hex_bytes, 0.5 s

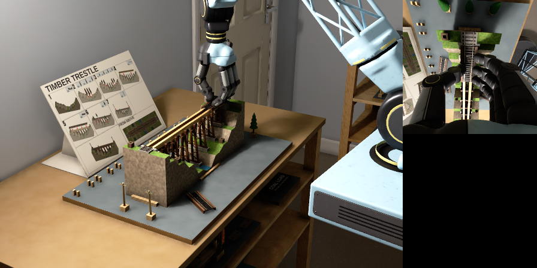R 40 638 1665, 0 100 0, 86 0 -51, 13, tips 0 -20 177, 30 16 178, 0 16 178, -30 16 179. Base. Camera 834, 0 42 91, 100 1 0

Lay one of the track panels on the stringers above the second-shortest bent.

8027FE8167FE7FF7E5E338007A680E80084C80280084D803800857809800800800
